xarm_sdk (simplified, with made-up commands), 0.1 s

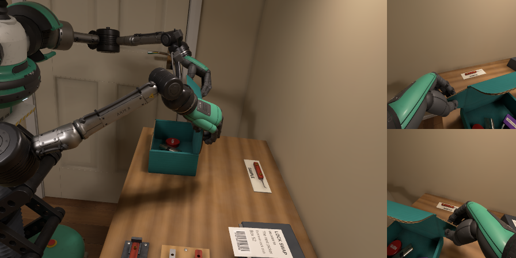R 638 -132 171, 0 55 -84, 100 2 1, 7, tips 15 35 124, 21 57 126, 4 55 126, -13 56 122, -28 57 110. L 628 140 174, 4 -54 -84, -100 -5 -1, 7, tips 15 -35 124, 21 -55 125, 4 -58 125, -12 -55 122, -27 -59 110. Base. Camera 567 -893 532, 5 90 -43, 99 0 12
right.set_servo_cartesian([637.7, -132.4, 170.7, 179.2, -33.2, 91.8])
right.set_gripper_position(60)
right.move_thumb(15.5, 34.5, 124.4)
right.move_index(21.2, 57.3, 125.5)
right.move_middle(3.6, 55.3, 126.0)
right.move_ring(-12.7, 55.6, 122.0)
right.move_little(-27.8, 57.5, 109.5)
left.set_servo_cartesian([628.1, 140.1, 174.0, -179.3, -32.9, -87.5])
left.set_gripper_position(59)
left.move_thumb(14.9, -34.7, 124.4)
left.move_index(20.8, -54.9, 125.5)
left.move_middle(3.5, -57.7, 125.3)
left.move_ring(-12.2, -55.0, 122.2)
left.move_little(-27.4, -58.8, 109.6)
base.move(0.0, 0.0, 0.0)

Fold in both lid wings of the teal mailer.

right.set_servo_cartesian([637.7, -132.3, 170.7, 179.3, -33.2, 91.8])
right.set_gripper_position(0)
right.move_thumb(15.5, 39.5, 124.4)
right.move_index(21.2, 52.3, 125.5)
right.move_middle(3.7, 51.0, 124.8)
right.move_ring(-12.7, 50.6, 122.0)
right.move_little(-27.8, 52.5, 109.5)
left.set_servo_cartesian([627.9, 138.0, 170.5, -179.3, -32.8, -87.5])
left.set_gripper_position(1)
left.move_thumb(14.9, -39.7, 124.4)
left.move_index(20.8, -50.3, 125.6)
left.move_middle(3.5, -52.7, 125.3)
left.move_ring(-12.2, -50.8, 121.1)
left.move_little(-27.4, -52.8, 109.6)
base.move(0.1, 0.0, 0.0)
